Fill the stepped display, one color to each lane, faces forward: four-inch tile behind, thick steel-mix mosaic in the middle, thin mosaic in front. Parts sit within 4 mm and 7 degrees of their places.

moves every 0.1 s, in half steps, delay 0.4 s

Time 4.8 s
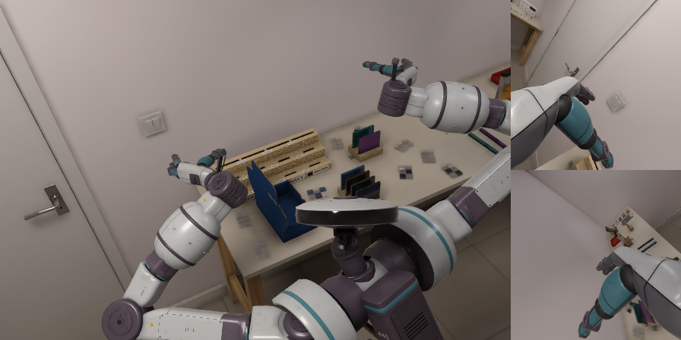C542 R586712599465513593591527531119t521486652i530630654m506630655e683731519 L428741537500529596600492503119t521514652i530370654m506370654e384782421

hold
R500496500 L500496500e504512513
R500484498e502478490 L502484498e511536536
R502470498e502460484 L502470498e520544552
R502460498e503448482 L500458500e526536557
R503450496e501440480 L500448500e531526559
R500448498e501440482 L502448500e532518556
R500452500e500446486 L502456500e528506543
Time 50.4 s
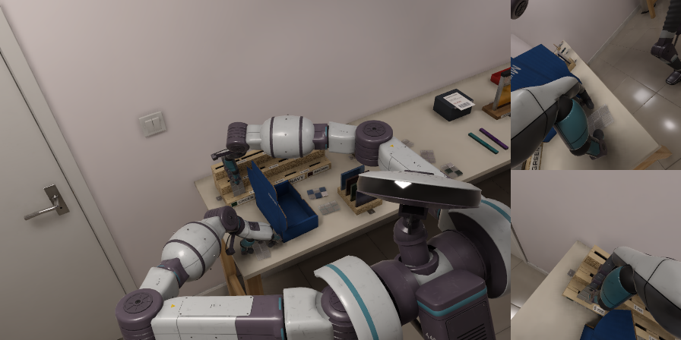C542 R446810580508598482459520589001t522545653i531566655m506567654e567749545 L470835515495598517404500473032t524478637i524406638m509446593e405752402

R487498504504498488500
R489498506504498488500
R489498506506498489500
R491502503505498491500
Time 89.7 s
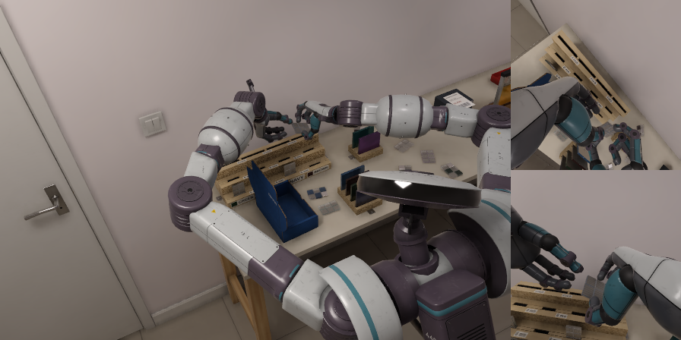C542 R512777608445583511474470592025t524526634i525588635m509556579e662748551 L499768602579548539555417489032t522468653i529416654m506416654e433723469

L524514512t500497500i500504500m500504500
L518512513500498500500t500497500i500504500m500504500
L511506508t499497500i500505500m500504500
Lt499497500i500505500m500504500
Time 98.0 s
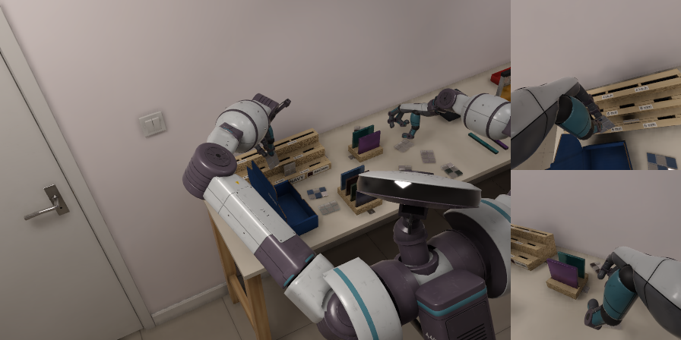C542 R614817639456589485449490586032t524522637i524594638m508554593e702757525 L481792595521596484562474426001t522454653i530433655m505432654e449703477

R494534499493492495500 L496556501499520518500e506522515
R496518499 L502550502500514514500
R502504500500498498500 L502534500500510510500e499520508
L502516498e491522503
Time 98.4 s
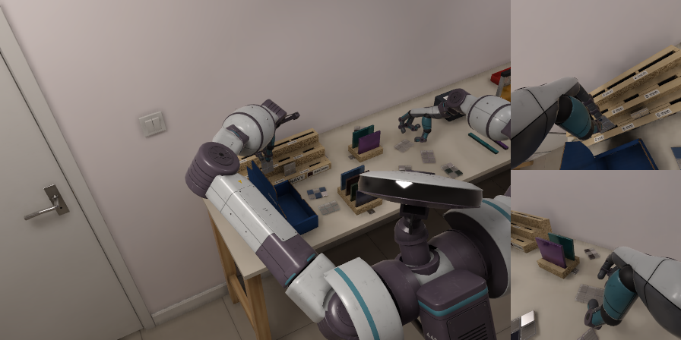C542 R626828642461589476442496581032t524522637i524594638m508554593e697761530 L479797594499598481550484415001t522454653i530433655m505432654e450705478

Le494510499
hold
hold
R500502500 L502502500
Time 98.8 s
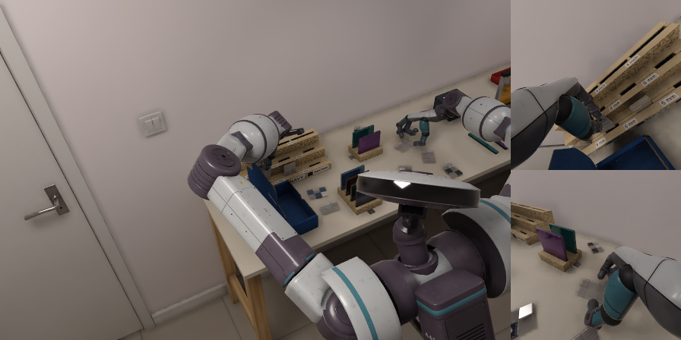C542 R625833642464589472439500579032t524522637i524594638m508554593e693763532 L477807594485597482540489409001t522454653i530433655m505432654e450709481

R498502500 L502504502502496500500
R494504499 L501508504502492500500
R492504499 L499510504
R494504499 L499512504
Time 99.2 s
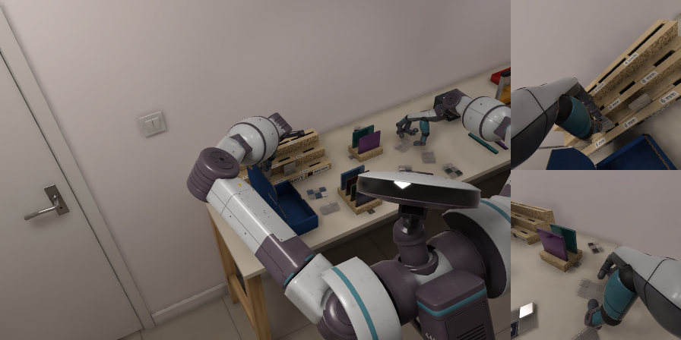C542 R625833642464589472439500579032t524522637i524594638m508554593e693763532 L477808594485597482540489409001t522454653i530433655m505432654e449711481

R496504499 L497512504
R496502499 L498510502
R496502499 L502508500
R496504499 L507504497
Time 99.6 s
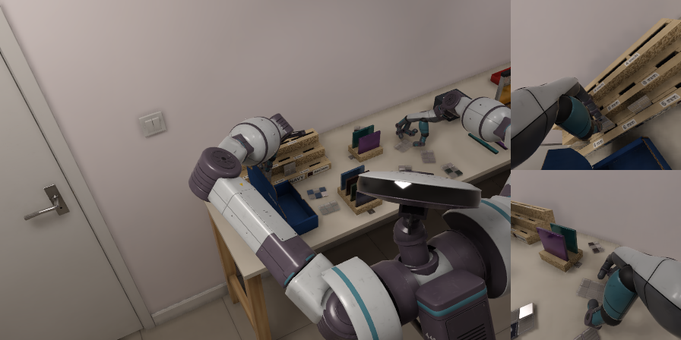C542 R624834642464589472439500579032t524522637i524594638m508554593e693763532 L478809595486597482543490410001t522454653i530433655m505432654e450712482

R496506499 L509502493
R496504499 L503502494502498498500
R496502497 L497506493503498494500
R494502497 L493508493504500490500e484502487
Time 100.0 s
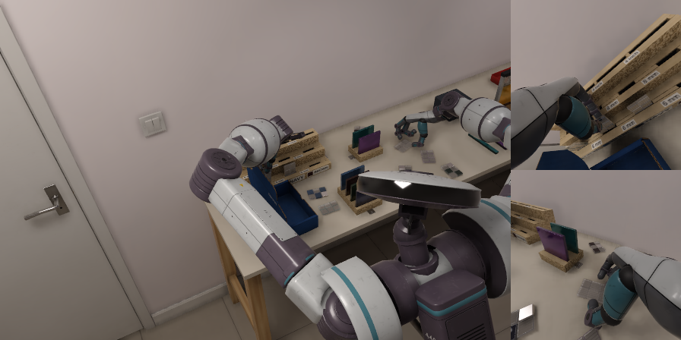C542 R623834642464589472439500579032t524522637i524594638m508554593e693763532 L477812595486597482543490410001t522454653i530433655m505432654e450713483

R494502499 L493510493504500488500
R496504499 L493508495504498488500
R498504500498500500500 L491508495504498488500
R496502499 L489504494506498487500
